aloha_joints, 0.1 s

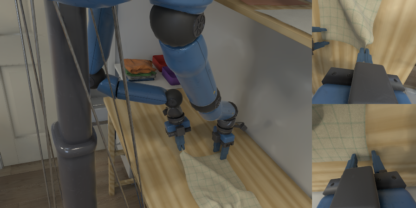R joints -30 32 31 -2 -62 -148, 507 24 795, 3 -2 -100, 2 100 -2, 45. L joints -30 -19 106 5 -72 -70, 317 55 860, 17 -20 -96, -97 14 -20, 3. Torso joints 821. Base. Camera -234 -774 1665, 38 76 -52, 91 -41 7
[-0.527, -0.338, 1.849, 0.090, -1.258, -1.222, 0.03, -0.527, 0.556, 0.538, -0.037, -1.084, -2.575, 0.48, 0.821, 0.000, 0.000, 0.000]

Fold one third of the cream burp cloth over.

[-0.525, -0.337, 1.848, 0.092, -1.258, -1.225, 0.06, -0.525, 0.590, 0.458, -0.038, -1.039, -2.575, 0.41, 0.821, 0.000, 0.000, 0.000]
